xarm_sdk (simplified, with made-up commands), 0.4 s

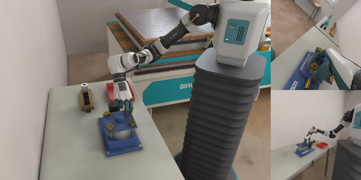R 445 -354 140, 0 0 -100, 67 74 -1, 27, tips 18 25 125, 24 67 125, 6 67 124, -10 42 57, -22 41 51. Base. Camera 1114 103 754, -72 -44 -53, -52 86 -1
arm.set_servo_cartesian([445.3, -353.5, 140.1, -179.6, 0.0, 138.0])
arm.set_gripper_position(238)
arm.move_thumb(18.1, 25.0, 124.6)
arm.move_index(23.9, 66.6, 124.9)
arm.move_middle(6.1, 67.2, 124.4)
arm.move_ring(-9.7, 42.2, 56.5)
arm.move_little(-21.8, 41.4, 51.5)
base.move(0.0, 0.0, 0.0)

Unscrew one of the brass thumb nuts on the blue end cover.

arm.set_servo_cartesian([444.4, -351.7, 141.0, -180.0, -0.2, 92.9])
arm.set_gripper_position(253)
arm.move_thumb(16.1, 24.2, 124.4)
arm.move_index(23.9, 67.8, 124.9)
arm.move_middle(6.1, 68.2, 125.5)
arm.move_ring(-9.6, 40.8, 62.9)
arm.move_little(-20.9, 39.2, 56.7)
